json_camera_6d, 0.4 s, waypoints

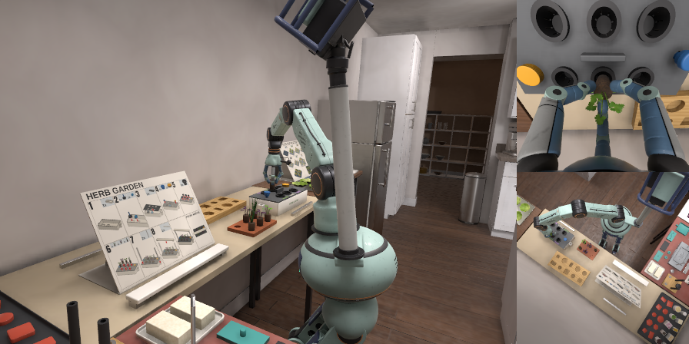R 76 51 1765, -3 98 20, -88 6 -46, 25, tips 0 -20 146, 18 10 146, -18 10 146. Base. Camera 517, 3 -98 -19
{"arm": {"position": [0.076, 0.051, 1.765], "rotation": [0.467, 0.193, -0.863, -0.884, 0.064, -0.464], "gripper": 0.025, "thumb": [0.000, -0.020, 0.146], "index": [0.018, 0.010, 0.146], "middle": [-0.018, 0.010, 0.146]}, "base": [0.000, 0.000, 0.000]}

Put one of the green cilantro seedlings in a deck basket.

{"arm": {"position": [0.075, 0.077, 1.770], "rotation": [0.467, 0.197, -0.862, -0.884, 0.066, -0.463], "gripper": 0.010, "thumb": [0.000, -0.016, 0.144], "index": [0.014, 0.008, 0.144], "middle": [-0.014, 0.008, 0.144]}, "base": [0.000, 0.000, 0.000]}
